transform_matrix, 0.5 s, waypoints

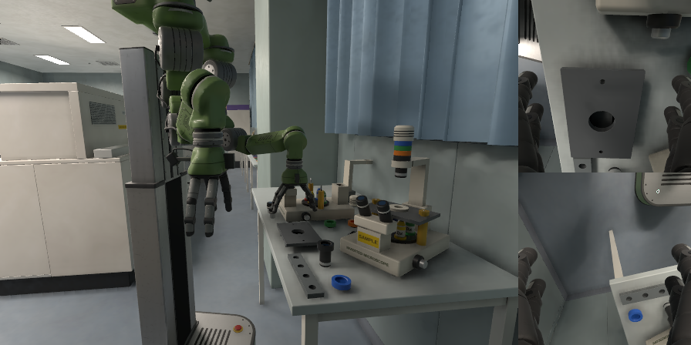R 232 -447 1006, 0 0 -100, 0 100 0, 126, tips 18 -74 147, 18 74 147, -18 74 147, -18 -74 147. L 401 -1 893, -1 1 -100, 97 24 -1, 126, tips 18 74 147, 18 -74 147, -18 -75 147, -18 74 147. Base. Camera 410 -980 1195, -14 98 -17, 99 14 -2
right matrix: -1.000 0.000 -0.002 0.232 0.000 1.000 0.000 -0.447 0.002 0.000 -1.000 1.006; gripper: 0.126; thumb: 0.018 -0.074 0.147; index: 0.018 0.074 0.147; middle: -0.018 0.074 0.147; ring: -0.018 -0.074 0.147
left matrix: -0.238 0.971 -0.009 0.401 0.971 0.238 0.013 -0.001 0.015 -0.005 -1.000 0.893; gripper: 0.126; thumb: 0.018 0.074 0.147; index: 0.018 -0.074 0.147; middle: -0.018 -0.075 0.147; ring: -0.018 0.074 0.147
base: 0.000 0.000 0.000

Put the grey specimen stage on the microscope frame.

right matrix: -1.000 0.000 -0.001 0.232 0.000 1.000 0.001 -0.447 0.001 0.001 -1.000 1.006
left matrix: -0.246 0.969 -0.002 0.404 0.969 0.246 0.002 -0.027 0.003 -0.002 -1.000 0.855; index: 0.018 -0.073 0.147; middle: -0.018 -0.074 0.147
